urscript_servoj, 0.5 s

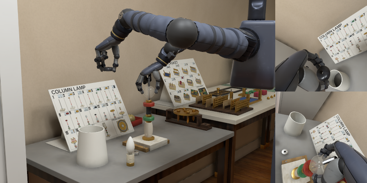R joints 90 9 -96 102 54 -69 71, 484 120 261, 0 0 -100, 86 50 0, 48, tips 15 15 124, 24 77 125, 6 77 125, -10 43 56, -22 41 51. L joints 117 73 -105 106 82 -66 32, 548 364 387, 0 0 -100, -100 7 0, 37, tips 15 -21 124, 24 -72 126, 6 -73 125, -10 -43 56, -22 -42 51. Torso joints 728. Base. Camera -208 1562 560, 45 -87 -19, -89 -46 0
servoj([1.5775, 0.1501, -1.6753, 1.7804, 0.9419, -1.2112, 1.2476]) # right
rq_move(128) # right
set_thumb([0.015, 0.015, 0.124]) # right
set_index([0.024, 0.077, 0.125]) # right
set_middle([0.006, 0.077, 0.125]) # right
set_ring([-0.010, 0.043, 0.056]) # right
set_little([-0.022, 0.041, 0.051]) # right
servoj([2.0348, 1.2727, -1.8295, 1.8481, 1.4272, -1.1496, 0.5509]) # left
rq_move(158) # left
set_thumb([0.015, -0.021, 0.124]) # left
set_index([0.024, -0.072, 0.126]) # left
set_middle([0.006, -0.073, 0.125]) # left
set_ring([-0.010, -0.043, 0.056]) # left
set_little([-0.022, -0.042, 0.051]) # left
set_torso([0.728])
set_base([0.000, 0.000, 0.0000])

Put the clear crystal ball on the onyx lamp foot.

servoj([1.5518, 0.1479, -1.6914, 1.7759, 0.9079, -1.2000, 1.2591]) # right
rq_move(103) # right
set_thumb([0.015, 0.009, 0.125]) # right
set_index([0.024, 0.082, 0.125]) # right
set_middle([0.006, 0.082, 0.125]) # right
set_little([-0.021, 0.040, 0.052]) # right
rq_move(197) # left
set_thumb([0.017, -0.038, 0.120]) # left
set_index([0.022, -0.064, 0.124]) # left
set_middle([0.007, -0.064, 0.123]) # left
set_little([-0.021, -0.041, 0.051]) # left
set_base([0.000, 0.000, -0.0003])
